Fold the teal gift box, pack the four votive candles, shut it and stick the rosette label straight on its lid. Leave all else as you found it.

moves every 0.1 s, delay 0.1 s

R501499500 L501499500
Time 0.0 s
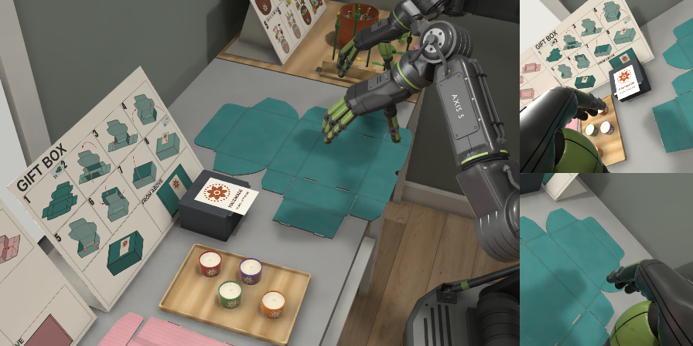C540 R563688562500600500401500515096t515488623i521606624m504606625r487607622l472604602e623668621 L545664472500600500599500484096t515512623i521394624m504394625r487393622l472396602e591654404

R501496500 L501496500
R501489500e500491500 L501489500e499491501
R501481500e500482500 L501481500e500482500
R501476500e500477500 L501476500e500477500
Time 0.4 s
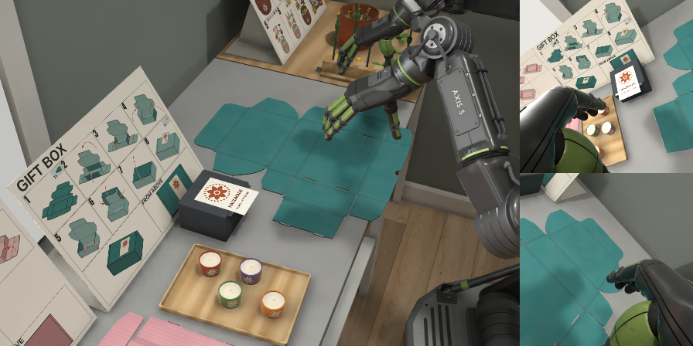C540 R563685562501600500401501515096t515488623i521606624m504606625r487607622l472604602e622666621 L545661472500600500599500484096t515512623i521394624m504394625r487393622l472396602e590652404

R501476500e499477500 L502476500e499477501
R501478500e499480500 L502478501e499480501
R502485500e501485500 L501485500e500485500
L501492500e501493498
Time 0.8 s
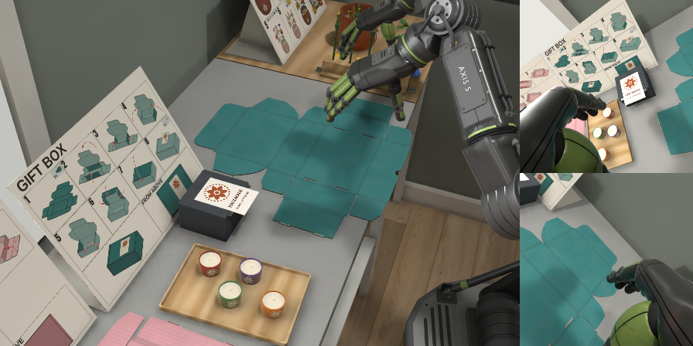C540 R563676562501600500401501515096t515488623i521606624m504606625r487607622l472604602e622656621 L545653472500600500599500484096t515512623i521394624m504394625r487393622l472396602e590642404

hold
hold
hold
hold
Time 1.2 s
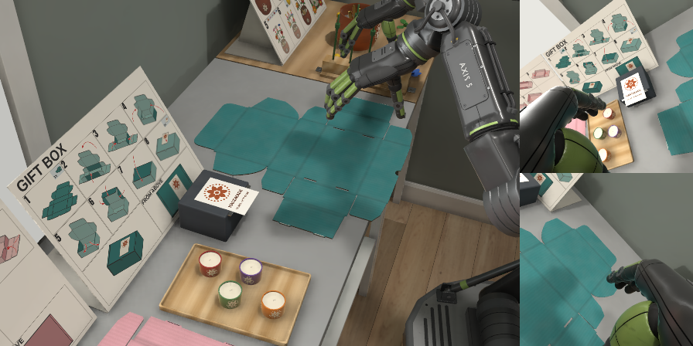C540 R563675562501600500401501515096t515488623i521606624m504606625r487607622l472604602e623655621 L545651472500600501599500484096t515512623i521394624m504394625r487393622l472396602e591641404

B500501498
B499506488
B498514471
B497522454
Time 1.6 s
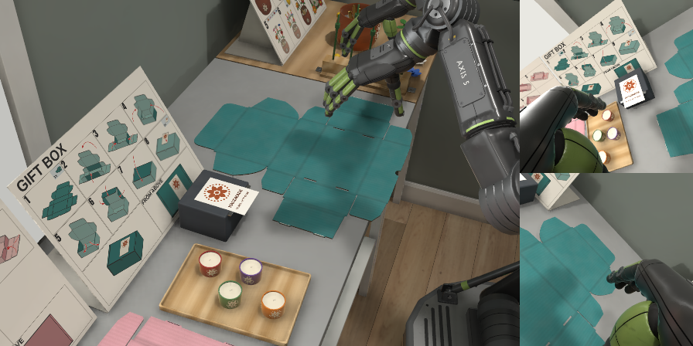C540 R565675563501600499402501518096t515488623i521606624m504606625r487607622l472604602e624655620 L545651474500600500598500482096t515512623i521394624m504394625r487393622l472396602e589640404

B496528444
B496530441
B496528445
B497522456
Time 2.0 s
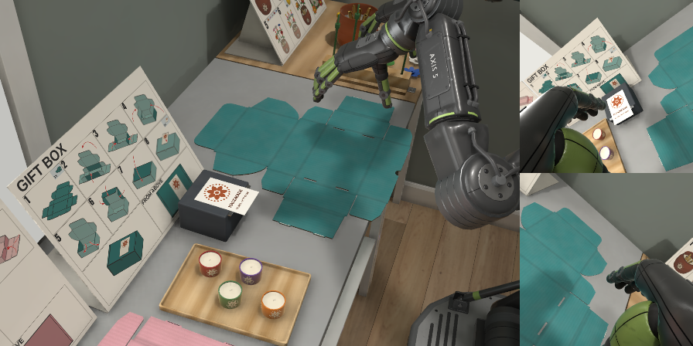C540 R574675567500600500405500532096t515488623i521606624m504606625r487607622l472604602e642654615 L541651482500600501595500468096t515512623i521394624m504394625r487393622l472396602e574640407

B498513473
hold
hold
hold
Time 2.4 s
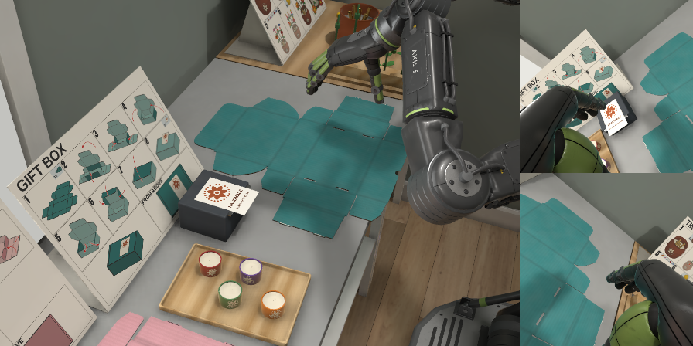C540 R580675569501600500408501540096t515488623i521606624m504606625r487607622l472604602e653655611 L539651487501600501591500459096t515512623i521394624m504394625r487393622l472396602e565640410

hold
hold
hold
hold
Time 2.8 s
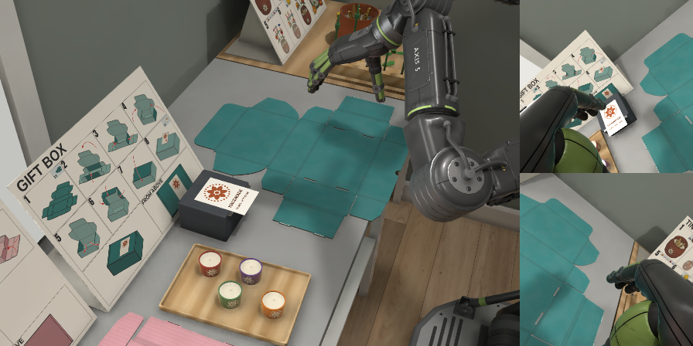C540 R580675570500600499408501540096t515488623i521606624m504606625r487607622l472604602e652655611 L540651488500600500591500459096t515512623i521394624m504394625r487393622l472396602e566640410

hold
R501499501
hold
R501499499
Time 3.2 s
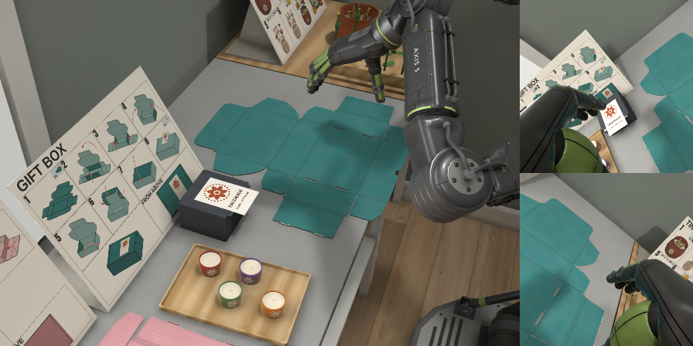C540 R580675569500600500408501540096t515488623i521606624m504606625r487607622l472604602e652655611 L539651487500600500591500459096t515512623i521394624m504394625r487393622l472396602e566640410

R501501497498500500500
R500504495495500499500
R498507492492501499500
R496510487488501498500e500505499
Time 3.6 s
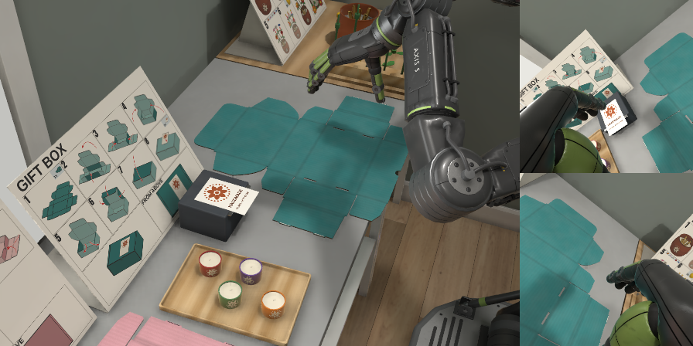C540 R579676568501600494408503540096t515488623i521606624m504606625r487607622l472604602e652655611 L540651487500600500591500459096t515512623i521394624m504394625r487393622l472396602e566640410

R496512483483502497500e501506499
R495514479479504496500e500507498
R494515475475505496500e501510497
R492514473471507495500e502513497
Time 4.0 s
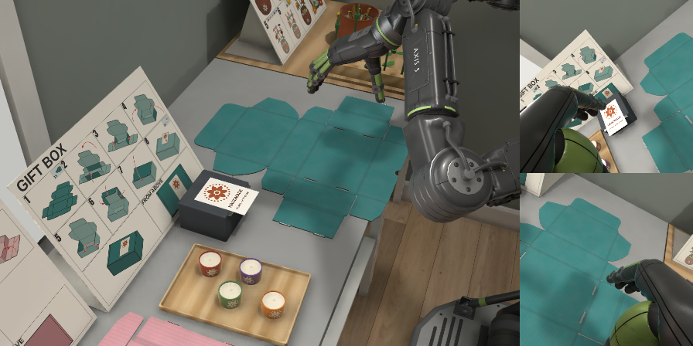C540 R577682558506594467411519541096t515488623i521606624m504606625r487607622l472604602e652658610 L540651487500600500591500459096t515512623i521394624m504394625r487393622l472396602e566640410

R490511472467510494500e502515496
R491508469464511492500e503516496
R498505462463509491500e504515496
R505501456463507490500e506516496
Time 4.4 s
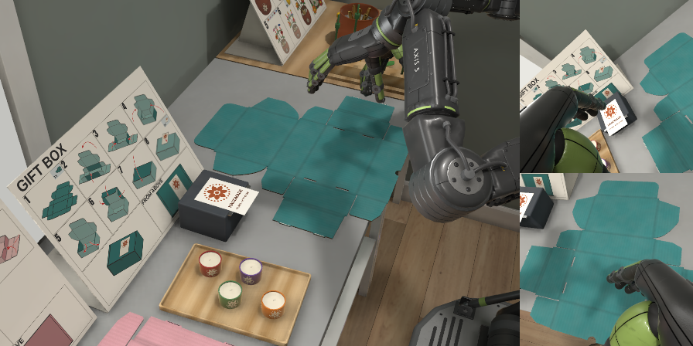C540 R573685543507565424420549535096t515488623i521606624m504606625r487607622l472604602e653664609 L539651487500600500591500459096t515512623i521394624m504394625r487393622l472396602e566640410

R507496456461507489500e507517496
R504491461458509487500e507517495
R500487470457513484500e509518495
R494487480457517481500e510518494
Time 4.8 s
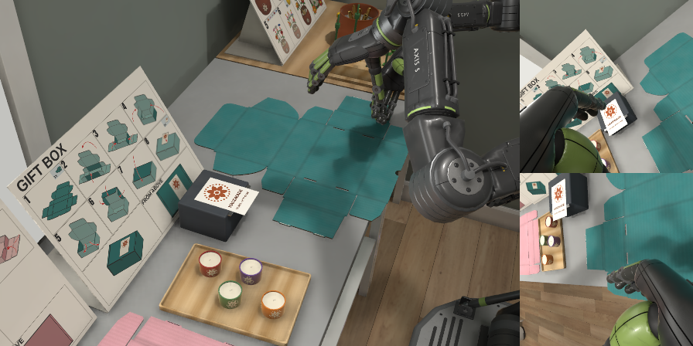C540 R574682526505517402432573509096t515488623i521606624m504606625r487607622l472604602e656671607 L540651487500600500591500459096t515512623i521394624m504394625r487393622l472396602e566640410

R488491491456520477500e511519493
R482497502456522475500e511519493
R476502515457525473500e511518493
R468491532458527474500e508512495
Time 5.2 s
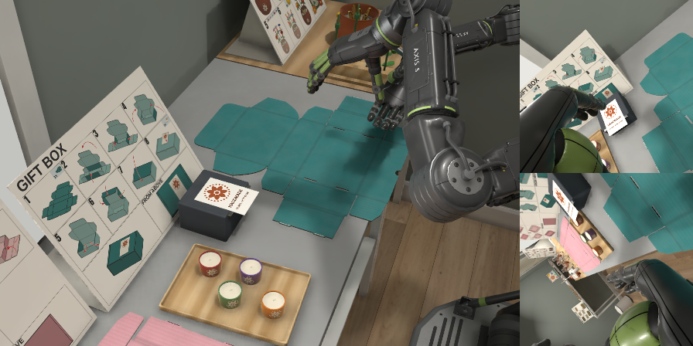C540 R567676522472457414457585471096t515488623i521606624m504606625r487607622l472604602e660679604 L540651487500600500591500459096t515512623i521394624m504394625r487393622l472396602e566640410

R462478547458527476500e503506496
R461478557457527477500e500504497
R466488560457526477500
R473499561457524476500
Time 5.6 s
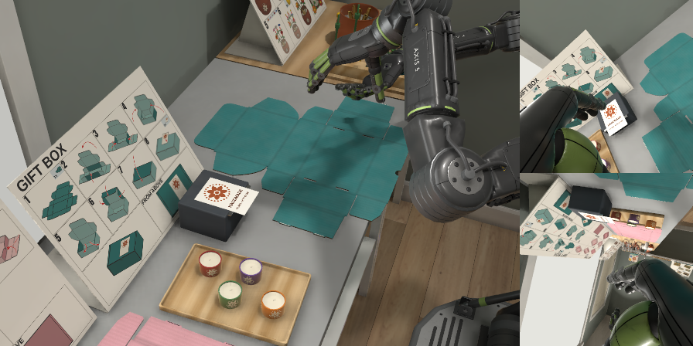C540 R549669543427438472468568434096t515488623i521606624m504606625r487607622l472604602e662682603 L540651487500600500591500459096t515512623i521394624m504394625r487393622l472396602e566640410

R480509558457523477500
R487518554458522477500e500505496
R494526546459520476500e500505496
R500531538460518476500e500504497
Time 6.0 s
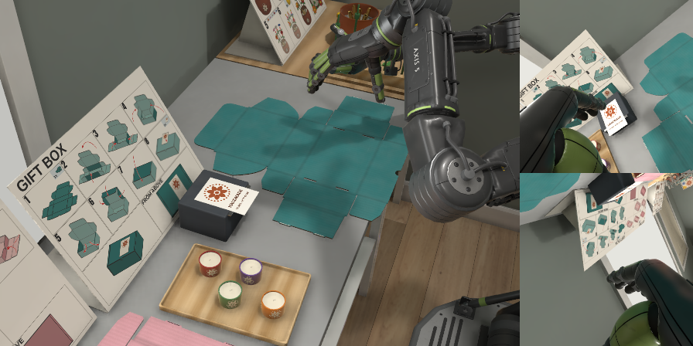C540 R538676574410478538458524413096t515488623i521606624m504606625r487607622l472604602e663684602 L540651487500600500591500459096t515512623i521394624m504394625r487393622l472396602e566640410

R505533528462517477500e499503498
R508532522463516478500e498502498
R511527516465514480500e498502498
R513523510467513481500e499501498
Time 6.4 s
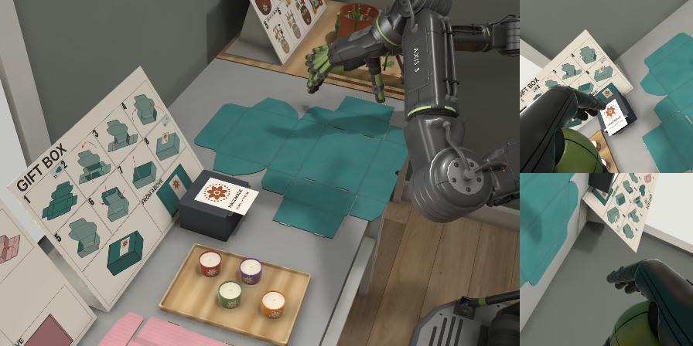C540 R540692587424536554440492420096t515488623i521606624m504606625r487607622l472604602e663685601 L540651487500600500591500459096t515512623i521394624m504394625r487393622l472396602e566640410

R515521504469511482500e498501499
R515517500472510484500e498500499
R515514497475508485500e498501499
R515509494477507486500e498500499
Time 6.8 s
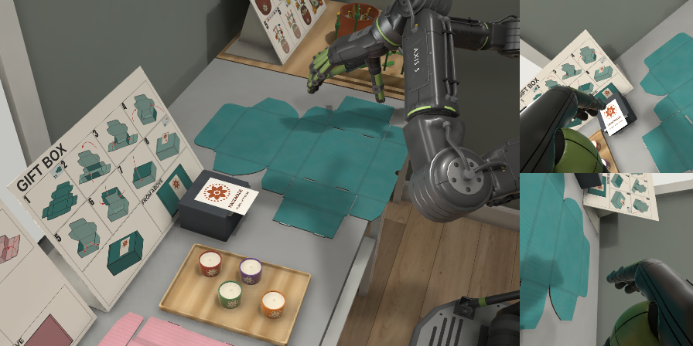C540 R547703588446575538425477438096t515488623i521606624m504606625r487607622l472604602e663685601 L540651487500600500591500459096t515512623i521394624m504394625r487393622l472396602e566640410

R514507493480505488500e498500499
R512504492483504490500
R510503493486503491500
R508501494489502493500
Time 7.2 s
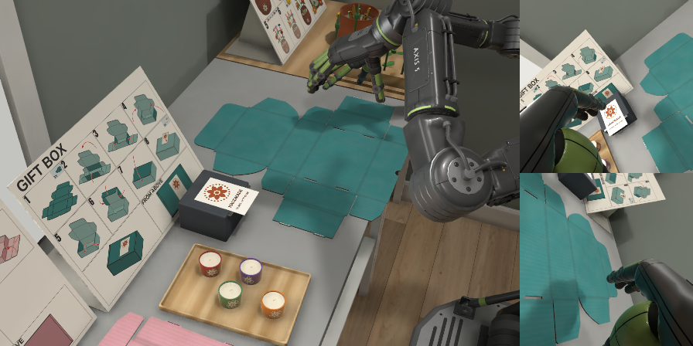C540 R553707583462591516417474451096t515488623i521606624m504606625r487607622l472604602e663686600 L540651487500600500591500459096t515512623i521394624m504394625r487393622l472396602e566640410

R506499495492502495500
R505499497495501497500
R503499498
hold
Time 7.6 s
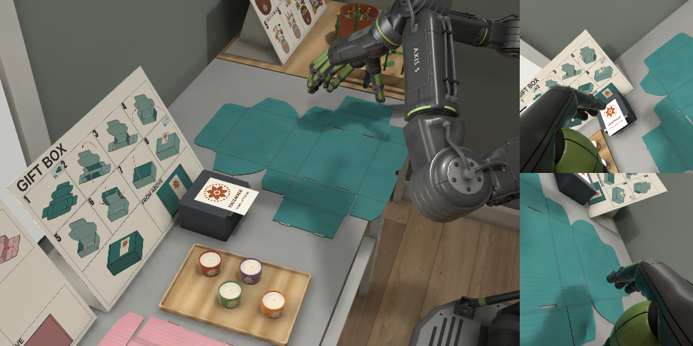C540 R555708582469595506414475455096t515488623i521606624m504606625r487607622l472604602e662685600 L540651487500600500591500459096t515512623i521394624m504394625r487393622l472396602e566640410

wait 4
R502498500
hold
R501498500
hold
hold
R501499499
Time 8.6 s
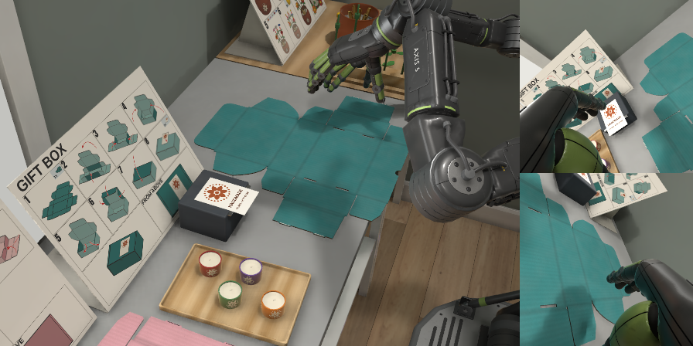C540 R555707582469595507414475455096t515488623i521606624m504606625r487607622l472604602e663685601 L540651487500600500591500459096t515512623i521394624m504394625r487393622l472396602e566640410

L500501501500502500500
L499506505500506500500
L496513511500511500500e499514504
L493520516501515500500e499521507
L491526519501519500500e500526507
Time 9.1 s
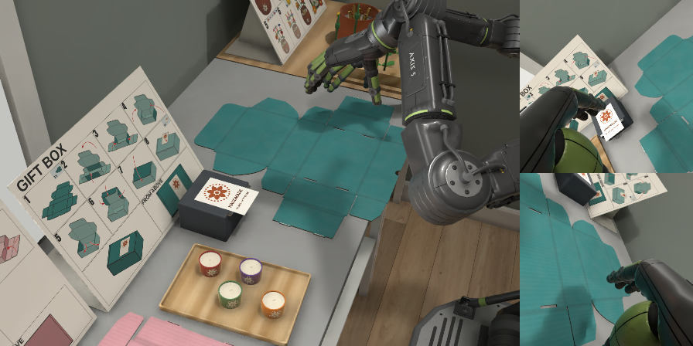C540 R555707581469595507414475455096t515488623i521606624m504606625r487607622l472604602e663685601 L538654490500600500587500451096t515512623i521394624m504394625r487393622l472396602e565643410

L489532521502522502500e502531507
L488538523503524504500e504535508
L488541521504524506500e507537508
L487545519505523508500e511540506
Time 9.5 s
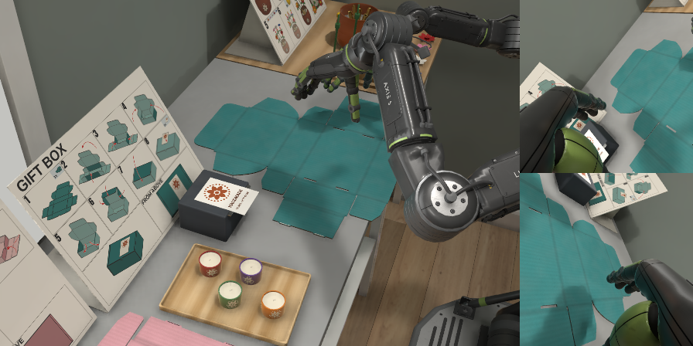C540 R555707581469595507414475455096t515488623i521606624m504606625r487607622l472604602e663685601 L533668499499600503567503426096t515512623i521394624m504394625r487393622l472396602e566656414

L486547516505520509500e514540504
L487547512505517511500e516537503
L489546508505514512500e517534501
L491542504504511511500e517530501
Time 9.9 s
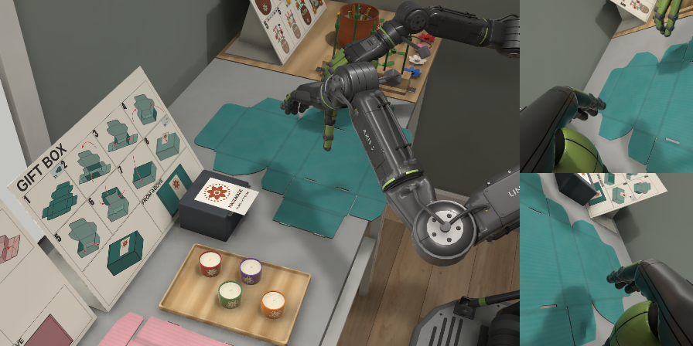C540 R555707581469595507414475455096t515488623i521606624m504606625r487607622l472604602e663685601 L528686507490599510543514411096t515512623i521394624m504394625r487393622l472396602e572673416

L493536501502508510500e515525502
L495529499501506508500e513519501
L498519499501504505500e509512501
L500508499501502503500e505506501
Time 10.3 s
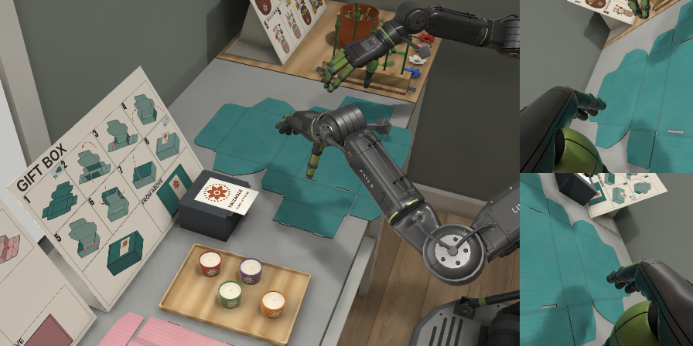C540 R555707581469595507414475455096t515488623i521606624m504606625r487607622l472604602e663685601 L523705508476596518525524406096t515512623i521394624m504394625r487393622l472396602e579684416

L501502500
hold
hold
hold
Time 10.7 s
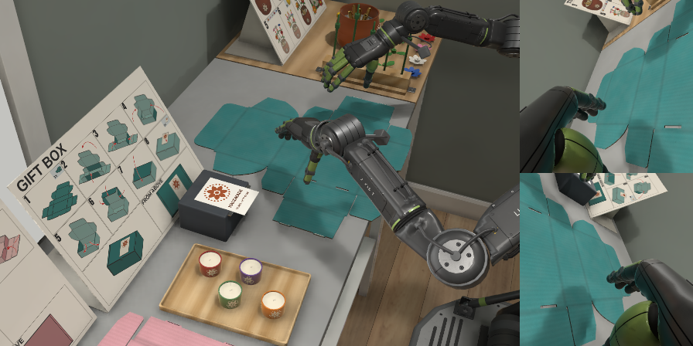C540 R555707581469595507414475455096t515488623i521606624m504606625r487607622l472604602e663685601 L522708509474595519523525406096t515512623i521394624m504394625r487393622l472396602e580685415

hold
hold
L501498499
L501497499
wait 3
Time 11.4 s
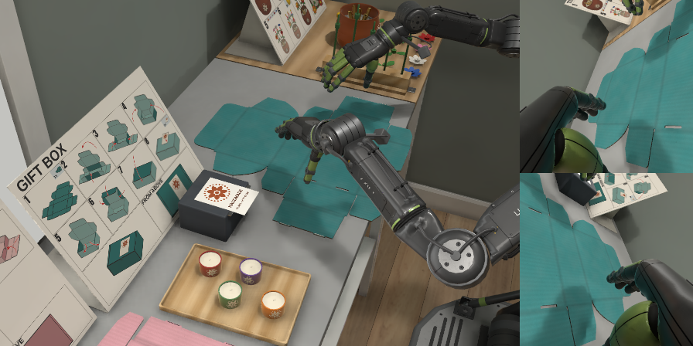C540 R555707581469595507414475455096t515488623i521606624m504606625r487607622l472604602e663685601 L522707508474595519523525406096t515512623i521394624m504394625r487393622l472396602e580685415

hold
Li499500500m500513500r500505501
L502499499i496500500m500539491r500528499l501515506
Li495500500m501556468r501560477l505546502
Li496500500m502545454r502557452l507562477
Lm502521461r505531448l506545454
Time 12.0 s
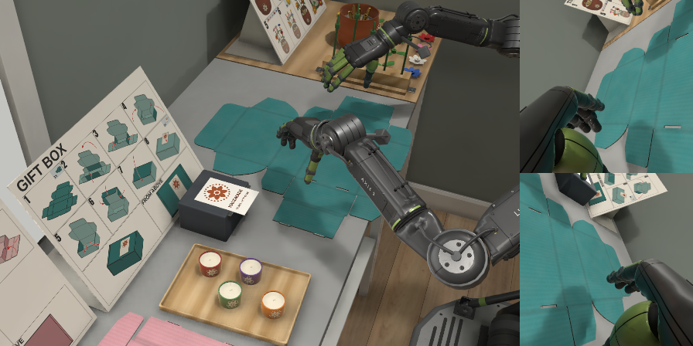C540 R555707581469595507414475455096t515488623i521606624m504606625r487607622l472604602e663685601 L523707508474595519523525406082t515512623i517394624m504436613r485429618l473417609e580685415

Lr502506470l504516459
Lr500500490l501501482
Lr500500498
Lr500500499l500499497
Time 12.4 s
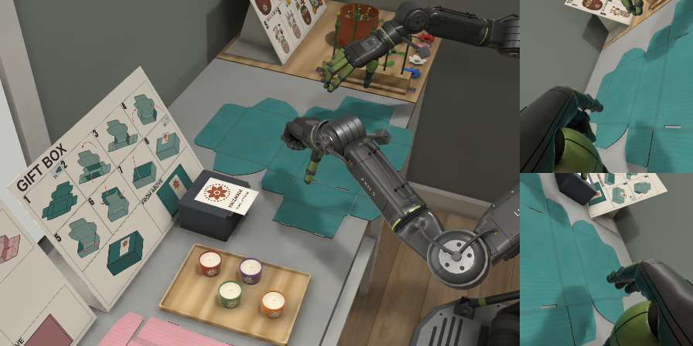C540 R555707581469595507414475455096t515488623i521606624m504606625r487607622l472604602e663685601 L523707508474595519523525406072t515512623i516395624m506456575r490460568l478461563e580685415

Ri499500500m500487500r500495501 Lr500500499l500499497
Ri497500500m500461491r500472499l501485506
Ri495500500m501444468r501440477l505454502
Ri495500500m502455454r502443452l507438477
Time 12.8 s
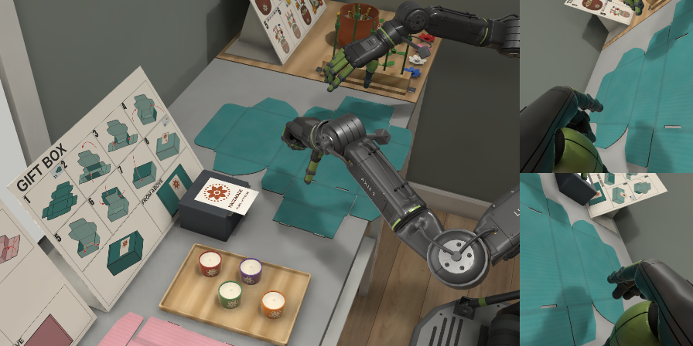C540 R555707581469595507414475455088t515488623i519606624m504577620r487586622l473594607e663685601 L523707508474595519523525406072t515512623i516395624m506457575r490460566l478461560e580685415

Rm502479461r505469448l506455454
Rr502494470l504484459
Rr500500490l501499482
Rr500500498
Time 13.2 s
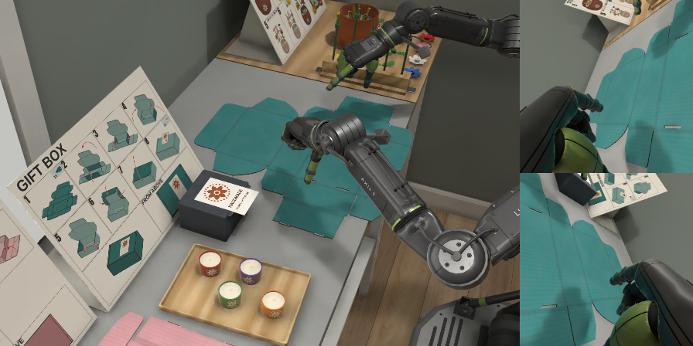C540 R555707581469595507414475455072t515488623i515605624m506544575r490540568l478539563e663685600 L523707508474595519523525406072t515512623i516395624m506457575r490460566l478461560e580685415

Rr500500499l501500498
Rr500500499
hold
Rl500500499
Rl500500499
Rt500502501i500494502 Lt500498501i499505502
R498502502t500505501 L497503501t500495501
R494506505500499499500t500505501i500493501 L493507503499500500500t500495501
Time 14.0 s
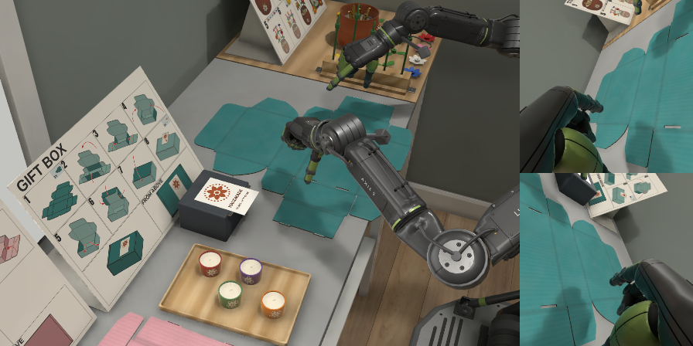C540 R555707581469595507414475455071t515488623i515604624m506544575r490540566l479539560e663685601 L523707508474595519523525406071t515512623i515396624m506457575r490460566l478461560e580685415

R491508507500498498500t500507501i500495500 L490510504499501499500t500493501i500503500
R490509507i500496500 L490511504499502499500
R491509507500499499500i500496500 L490510504i500500499
R492508506500498499500t500504500i500495500 L490509503499501500500t500496500i500500498
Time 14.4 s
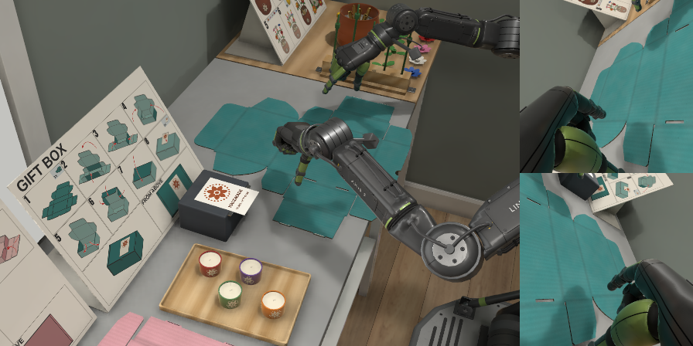C540 R551712585471595506415477453059t515496625i515595625m506544575r490540566l479539560e659685599 L518712510476595518521523405058t515504625i515406627m506457575r490460566l478461560e579685419

R491508506501498499500t500507499i500496500 L490510503t500493499i500503498
R491508507501498499500t500506498i500496497 L491510504499501499500t500494498i500505498
R491508507500498499500t500506496i500495494 L490510504499501499500t500494496i500505496
R491509507500499499500t500504495i500495493 L490510503499501500500t500496495i500505493
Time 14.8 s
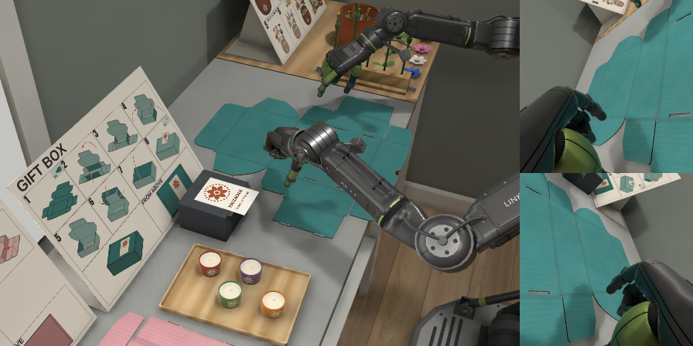C540 R547716588472596505416479450047t515504624i515588624m506544575r490540566l479539560e654684598 L513717512478596517520522404048t515496624i515410625m506457575r490460566l478461560e577685424

R491508507500499499500t500504493i500496492 L490510503499501500500t500496493i500504492
R491508506500498499500i500496492 L491509504499501500500i500504492
R491508506500498499500t499505491i500496493 L491510503499501499500t500495491i500504493
R492509506501499499500t500505494i500499500 L491510503499501499500t500495494i500502498
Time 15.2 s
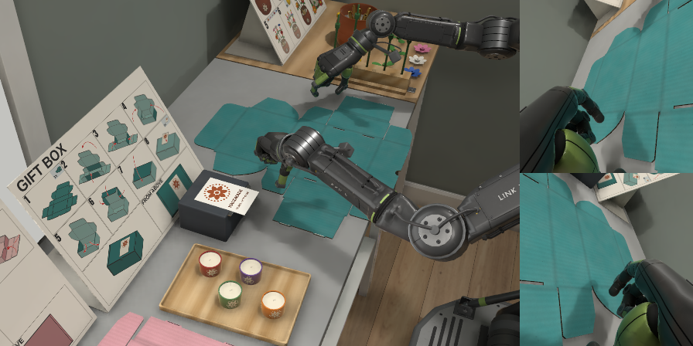C540 R543720591474596505416480449039t516509617i515582614m506544575r490540566l479539560e649683595 L509722514478596516519520404040t516491617i515417616m506457575r490460566l478461560e576684429

R494509505501499499500t500508498i501494500m500500498r500500498l500501498 L493510502499501500500t500492498i501506500m500500498r500500498l500500498
R496509503t501503495i501498496m499500500r499500500l500500499 L496511502t500497495i501503495m499500500r499500500l501500500
R499510501t500503499i500496498m500500499r500500499l500500499 L498510500t500496499i501505498m500500499r500500499l501500499
R501510500t500508498i500493498m500500497r500501498l500500498 L500509500t500491498i501508498m500500497r500500497l500500497
